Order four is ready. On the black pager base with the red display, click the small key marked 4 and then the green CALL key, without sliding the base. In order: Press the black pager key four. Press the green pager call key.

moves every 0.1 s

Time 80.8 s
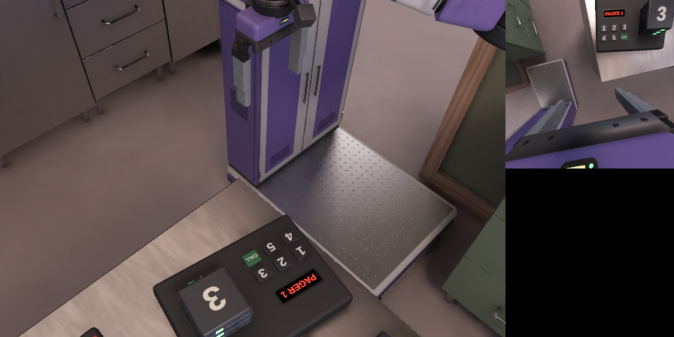C551 R507640407500600500427500432110e589591393

R501499501500500500460
R502500494499501501460
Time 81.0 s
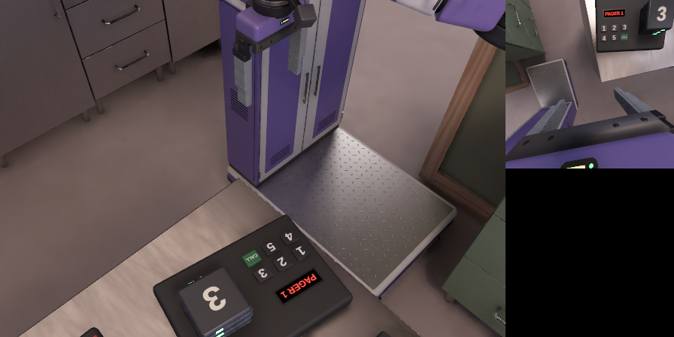C551 R507640407500600500426500432095e589591393

R503502484499502501460
R506506471499503502460
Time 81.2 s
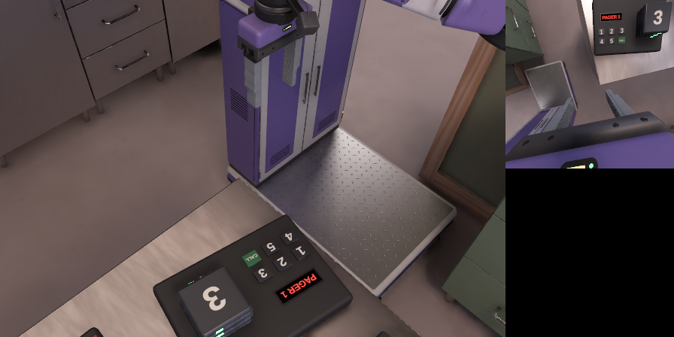C551 R508641402499600499425499434064e591591392

R508510459498503502460
R509514453498503502460
